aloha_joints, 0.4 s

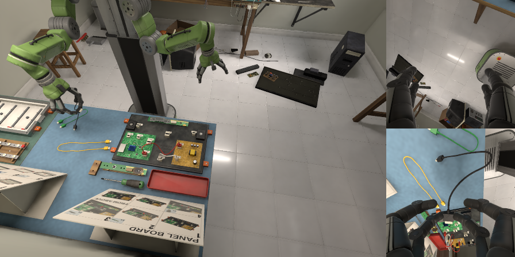R joints -10 -23 65 66 58 -128 -109, 460 -72 176, 4 23 -97, -98 21 1, 44, tips 18 -30 130, 18 30 131, -18 11 144, -18 -22 147. L joints 72 -15 21 115 44 -145 91, 127 524 175, -17 20 -96, 35 -90 -25, 126, tips 18 74 147, 18 -74 147, -18 -74 147, -18 74 147. Torso joints 815. Base. Camera 911 537 825, -55 -8 -83, -15 99 1
[1.259, -0.269, 0.367, 2.001, 0.765, -2.533, 1.591, 1.00, 0.018, 0.074, 0.147, 0.018, -0.074, 0.147, -0.018, -0.074, 0.147, -0.018, 0.074, 0.147, -0.182, -0.409, 1.135, 1.145, 1.017, -2.226, -1.896, 0.35, 0.018, -0.030, 0.130, 0.018, 0.030, 0.131, -0.018, 0.011, 0.144, -0.018, -0.022, 0.147, 0.815, 0.000, 0.000, 0.000]

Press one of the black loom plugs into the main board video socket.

[1.259, -0.268, 0.366, 2.000, 0.765, -2.533, 1.591, 1.00, 0.018, 0.074, 0.147, 0.018, -0.074, 0.147, -0.018, -0.074, 0.147, -0.018, 0.074, 0.147, -0.350, -0.239, 0.875, 1.039, 0.749, -2.009, -2.054, 0.35, 0.018, -0.030, 0.130, 0.018, 0.030, 0.130, -0.018, -0.006, 0.135, -0.018, -0.003, 0.140, 0.815, 0.000, 0.000, 0.000]
